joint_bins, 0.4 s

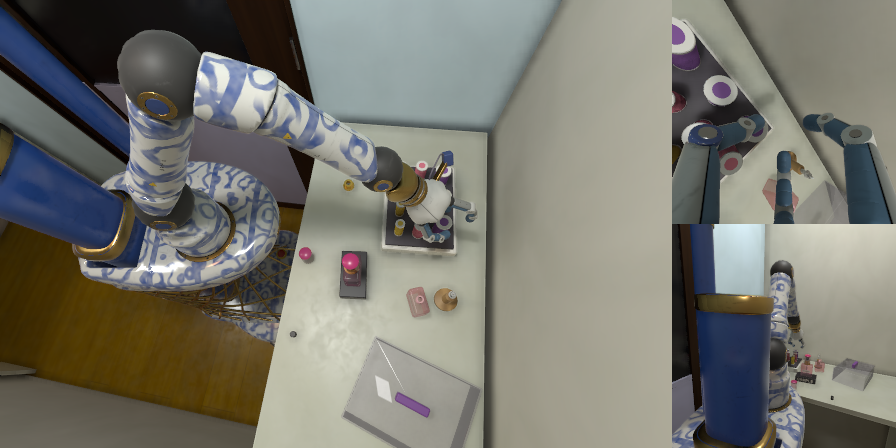R joints -10 26 -10 111 -7 5 77, 644 1 149, 63 -5 -78, 28 -92 29, 51, tips 0 -34 146, 29 17 147, -29 17 146. Torso joints 524. Base. Camera 472 -267 831, -11 35 -93, 99 3 -10

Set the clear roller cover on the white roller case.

148 127 121 119 155 161 150 162 128 116 128 138 134 128 118 134 128 128 128 128 128
